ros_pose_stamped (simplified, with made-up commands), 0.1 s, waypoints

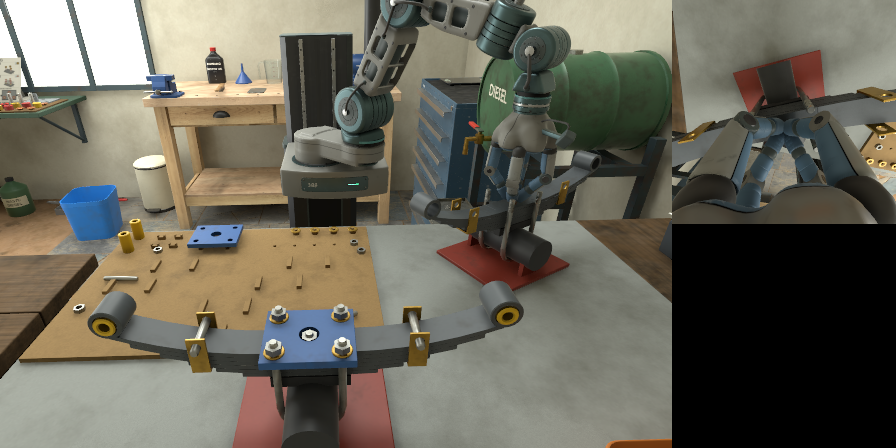R 478 391 158, 0 0 -100, -51 -86 0, 4, tips 0 -12 156, 11 0 155, 0 11 155, -10 0 155. Base. Camera 1216 35 487, -89 1 -46, 2 100 -2
pose: {position: {x: 0.4785, y: 0.3913, z: 0.1575}, orientation: {x: -0.964, y: 0.266, z: 0.002, w: 0.001}}
gripper: {position: 0.0040}
thumb: {thumb_x: 0.0000, thumb_y: -0.0117, thumb_z: 0.1559}
index: {index_x: 0.0108, index_y: 0.0000, index_z: 0.1545}
middle: {middle_x: 0.0000, middle_y: 0.0112, middle_z: 0.1552}
ring: {ring_x: -0.0105, ring_y: 0.0000, ring_z: 0.1547}
base: {forward: 0.0000, left: 0.0000, turn_left: 0.000}

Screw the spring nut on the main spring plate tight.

pose: {position: {x: 0.4782, y: 0.3915, z: 0.1545}, orientation: {x: -0.973, y: 0.229, z: 0.002, w: 0.002}}
gripper: {position: 0.0132}
thumb: {thumb_x: 0.0000, thumb_y: -0.0179, thumb_z: 0.1559}
index: {index_x: 0.0168, index_y: 0.0000, index_z: 0.1546}
middle: {middle_x: 0.0000, middle_y: 0.0163, middle_z: 0.1552}
ring: {ring_x: -0.0165, ring_y: 0.0000, ring_z: 0.1547}
base: {forward: -0.0001, left: 0.0000, turn_left: 0.001}
